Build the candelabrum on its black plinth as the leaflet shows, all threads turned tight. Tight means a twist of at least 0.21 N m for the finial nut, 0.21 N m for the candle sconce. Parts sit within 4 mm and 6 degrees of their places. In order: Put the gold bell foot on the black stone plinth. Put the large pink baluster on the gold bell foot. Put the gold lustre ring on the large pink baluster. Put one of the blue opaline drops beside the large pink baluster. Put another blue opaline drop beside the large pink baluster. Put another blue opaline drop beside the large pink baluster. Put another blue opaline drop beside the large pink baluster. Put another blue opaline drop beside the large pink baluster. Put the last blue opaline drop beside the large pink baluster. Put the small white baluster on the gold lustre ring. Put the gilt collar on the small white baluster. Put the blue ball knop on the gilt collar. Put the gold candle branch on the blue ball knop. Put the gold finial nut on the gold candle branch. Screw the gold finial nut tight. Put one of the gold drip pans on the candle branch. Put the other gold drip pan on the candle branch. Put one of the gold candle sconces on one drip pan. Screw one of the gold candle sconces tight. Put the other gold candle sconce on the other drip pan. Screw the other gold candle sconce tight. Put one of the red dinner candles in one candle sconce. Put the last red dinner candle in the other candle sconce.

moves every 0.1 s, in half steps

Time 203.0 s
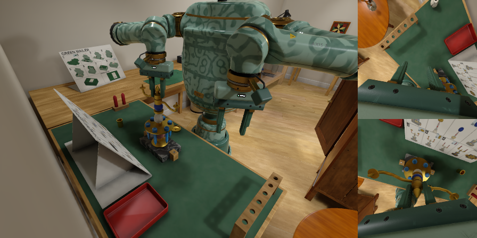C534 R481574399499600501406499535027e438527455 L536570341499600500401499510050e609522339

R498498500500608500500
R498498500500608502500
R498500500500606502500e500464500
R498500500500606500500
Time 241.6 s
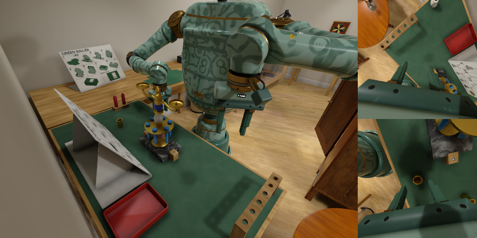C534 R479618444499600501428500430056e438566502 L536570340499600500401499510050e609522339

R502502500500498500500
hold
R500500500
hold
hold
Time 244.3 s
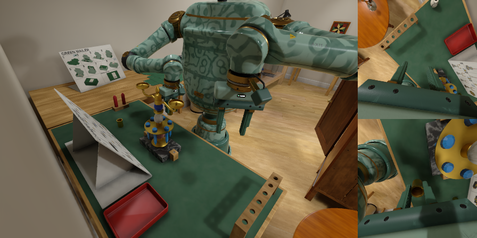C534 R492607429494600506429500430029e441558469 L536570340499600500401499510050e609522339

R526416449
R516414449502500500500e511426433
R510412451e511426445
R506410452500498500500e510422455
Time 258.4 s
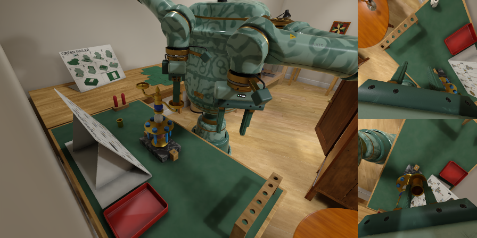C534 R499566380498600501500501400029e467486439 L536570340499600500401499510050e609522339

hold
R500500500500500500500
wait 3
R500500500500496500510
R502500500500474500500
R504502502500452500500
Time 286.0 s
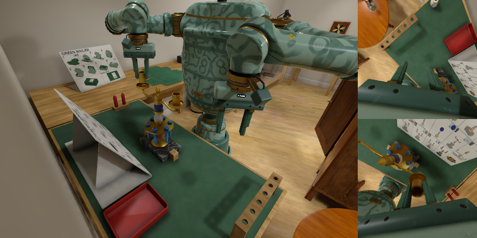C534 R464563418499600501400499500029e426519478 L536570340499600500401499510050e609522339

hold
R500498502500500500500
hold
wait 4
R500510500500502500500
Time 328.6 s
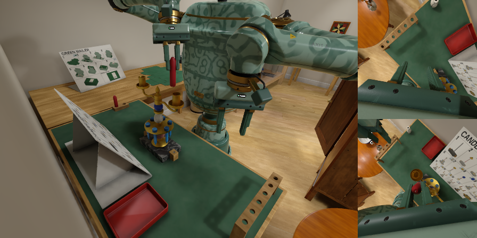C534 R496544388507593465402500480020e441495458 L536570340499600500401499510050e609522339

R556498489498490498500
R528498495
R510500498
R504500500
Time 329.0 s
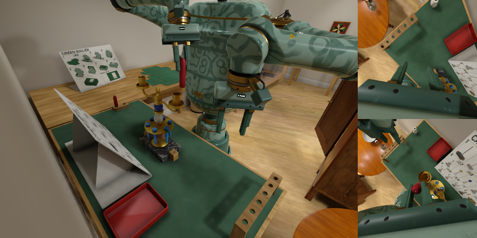C534 R504544386510593464403501475020e445495453 L536570340499600500401499510050e609522339

hold
hold
hold
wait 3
R487502483500498502500
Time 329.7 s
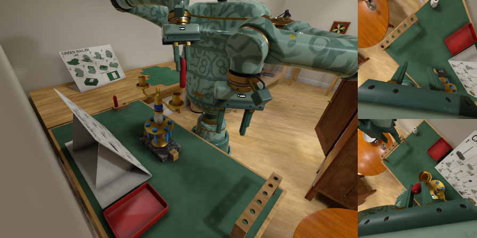C534 R504544386510593464403500475020e445495453 L536570340499600500401499510050e609522339

R476506465498500504500
R478510467
R485512477
R493516488e502504496
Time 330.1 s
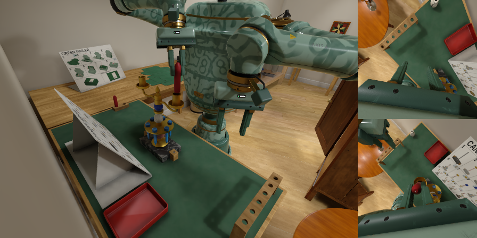C534 R499547379508593464403499475020e445498451 L536570340499600500401499510050e609522339

R500518498e502506496
R502512502e502506496
hold
R500498500
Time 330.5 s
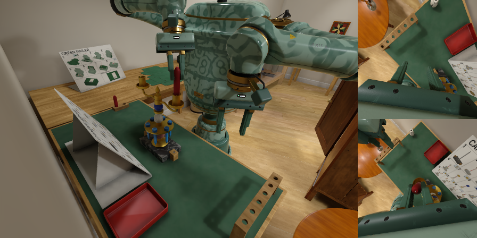C534 R499549379508593464403499475020e445499450 L536570340499600500401499510050e609522339

hold
R500500500
R500514500
R500526500
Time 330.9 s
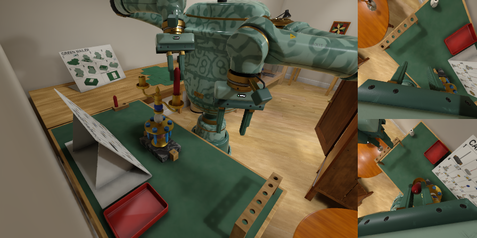C534 R499551379508593464403499475020e445500450 L536570340499600500401499510050e609522339

R500522500
R500510500500500500521
R500504500
hold
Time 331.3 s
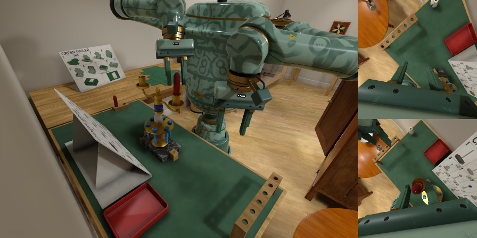C534 R499554379508593464403499475041e445502450 L536570340499600500401499510050e609522339

hold
hold
hold
R498472510
R495446520500500500510
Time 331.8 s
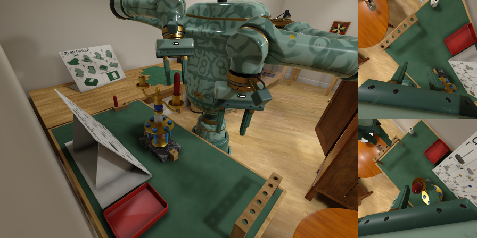C534 R499552379508593464403499475041e444500451 L536570340499600500401499510050e609522339

R491442528
R484452533
R466478542500504502500
R449506555500506500500
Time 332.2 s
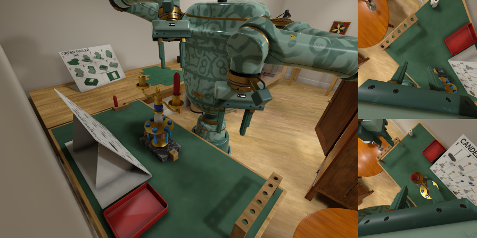C534 R495542387507593463403498477051e441494459 L536570340499600500401499510050e609522339

R437520567500508500500
R429524574500508500500
R428526576500508500500
R429526574500508500500e461522600
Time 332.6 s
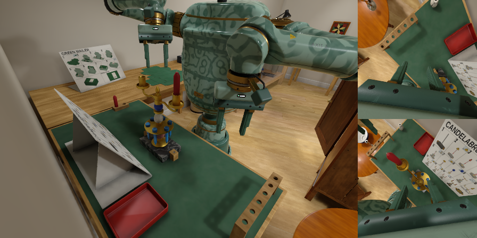C534 R480547402505592462402498482051e429499477 L536570340499600500401499510050e609522339

R430528576500510500500
R428528576500510500500
R425532574500512500500
R425536570500514502500
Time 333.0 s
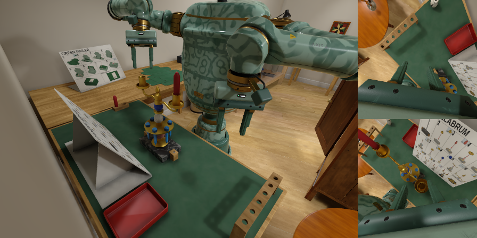C534 R464553419503592460400499490051e424507501 L536570340499600500401499510050e609522339

R427542568500518502500
R429548566500520502500
R431554563500524500500
R429558562500526500500
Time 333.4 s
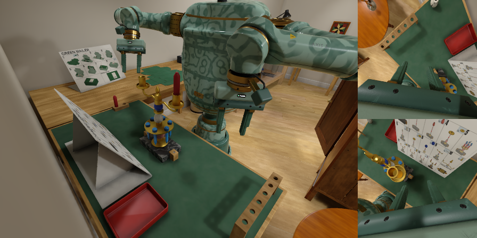C534 R448564433496591460400499506051e426516523 L536570340499600500401499510050e609522339

R431560559500526502500
R435560559500528502500
R437560561502530500500
R439560563502530500500
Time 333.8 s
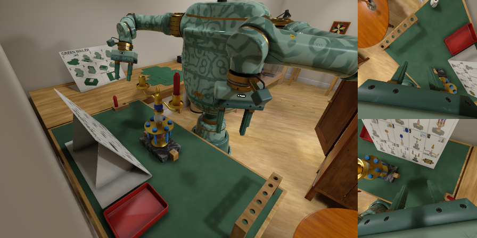C534 R434578447488592462404499527051e433521539 L536570340499600500401499510050e609522339

R441560567500528500500
R445560571500528500500
R447560573502530500500
R450560575502530500500
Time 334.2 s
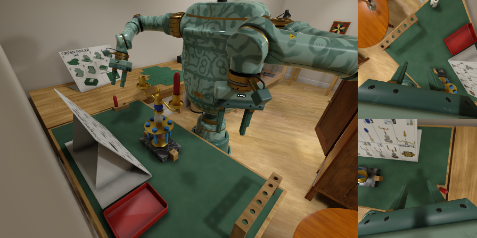C534 R421591462481592466412499547051e440523550 L536570341499600500401499510050e609522339

R451558572500530500500
R452560574500530500500
R455554570502526500500
R463546562502522500500
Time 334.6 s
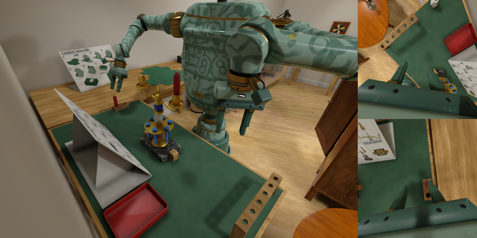C534 R411604478474592471424499565051e445522555 L536570341499600500401499510050e609522339

R474532541500516502500
R487516521500508500500
R494504508500504500500
hold
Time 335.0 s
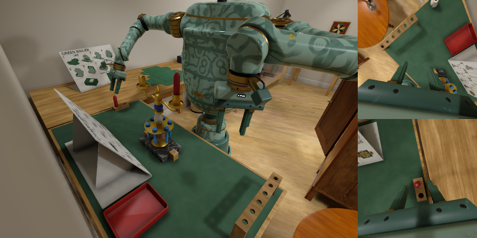C534 R407609484472592474430499571051e446522556 L536570340499600500401499510050e609522339

hold
R500500500
hold
R504514500502500500500
R508540498502500498500
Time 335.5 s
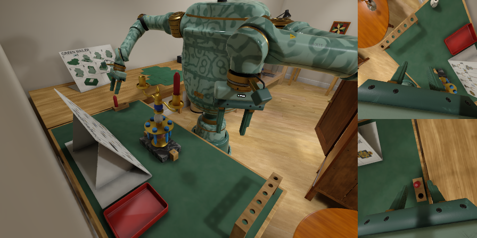C534 R407610484471592474430499571051e445522556 L536570340499600500401499510050e609522339

R506558494502500496500
R500562492
R496546492
R498524496
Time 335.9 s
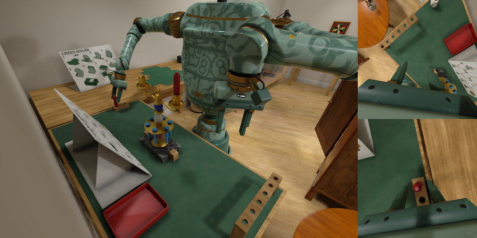C534 R407623483473593475430499571051e440527550 L536570340499600500401499510050e609522339

R500508498500502500460
R500502500500500500460
R500500500500500500460
R500500500500500500480
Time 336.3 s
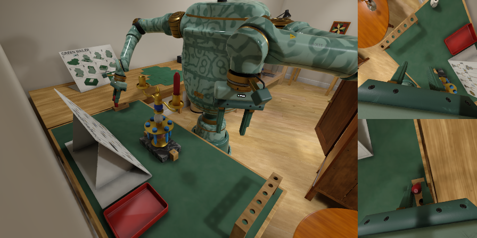C534 R407624483473593475430499572020e440527549 L536570340499600500401499510050e609522339

hold
hold
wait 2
R502472500
R504442498
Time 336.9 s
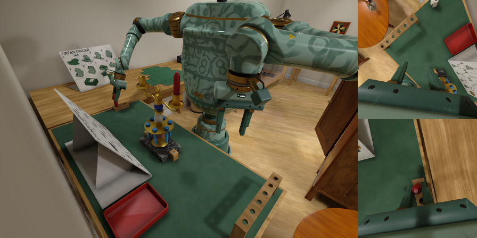C534 R407620483473593475430499571020e440527550 L536570340499600500401499510050e609522339

R513428489498494500500
R527424477500488500500
R542426464500482498500
R556428453500476498500
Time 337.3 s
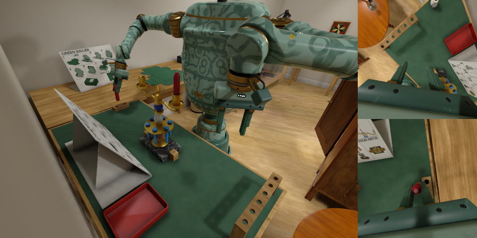C534 R414604476476593472423499564020e444523555 L536570340499600500401499510050e609522339

R562428447500470500500
R562430447500468500500
R558434451500466498500
R552438457500466498500
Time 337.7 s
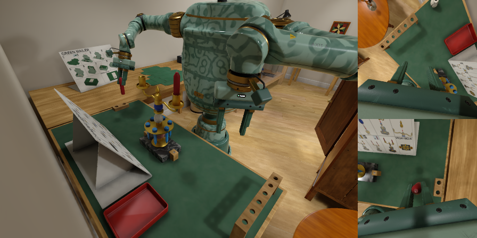C534 R427588465484593467410499543020e443522554 L536570340499600500401499510050e609522339

R546446464500464500500
R540452468500464500500
R537454472500464498500
R535456474500466498500
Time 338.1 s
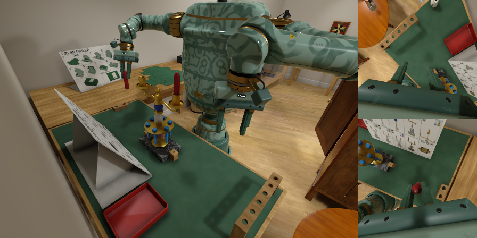C534 R436578459494593464401500517020e440521550 L536570340499600500401499510050e609522339

R537454470500466500500
R542450464500464500500
R548446456498466498500
R555440445498470498500e461484434
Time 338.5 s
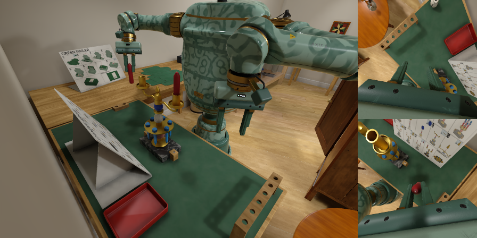C534 R445566450503593463400500491020e435521543 L536570340499600500401499510050e609522339

R559438439500476500500
R559440435500480500500
R559444435500486498500
R557446433500490498500
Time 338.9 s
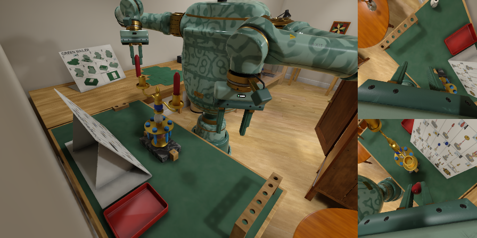C534 R458553435508593465403500477020e426515522 L536570340499600500401499510050e609522339

R553450435
R547458444
R532472462498498500500
R517484481
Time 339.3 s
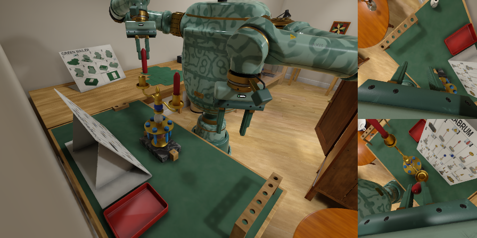C534 R467546424509593465403500475020e424508504 L536570340499600500401499510050e609522339

R506492494
hold
hold
hold
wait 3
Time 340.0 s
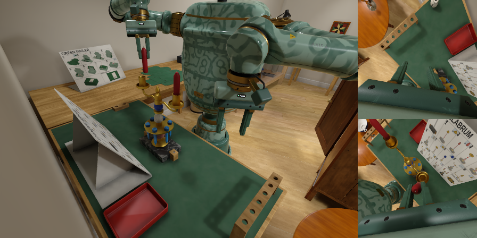C534 R467545424509593464403500475020e424508503 L536570340499600500401499510050e609522339

R493502482
R486504467
R487508471500502500500
R491512482e501500488
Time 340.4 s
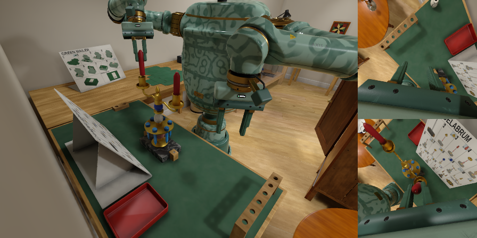C534 R464547418509593465403500476020e424509499 L536570340499600500401499510050e609522339

R498514492
R500516498
hold
hold
